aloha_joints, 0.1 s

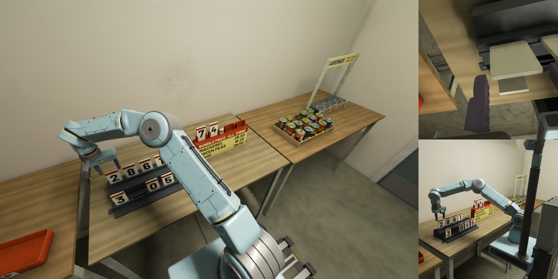R joints -11 57 47 66 -64 89 28, 590 349 976, -5 0 -100, 2 -100 0, 57. Torso joints 524. Base. Camera 15 146 1520, 67 -35 -66, -46 -89 0
[-0.200, 0.995, 0.829, 1.146, -1.113, 1.553, 0.490, 0.79, 0.524, 0.000, 0.000, 0.000]

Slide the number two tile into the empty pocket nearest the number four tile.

[-0.195, 1.018, 0.822, 1.182, -1.109, 1.491, 0.532, 0.74, 0.524, 0.000, 0.000, 0.000]
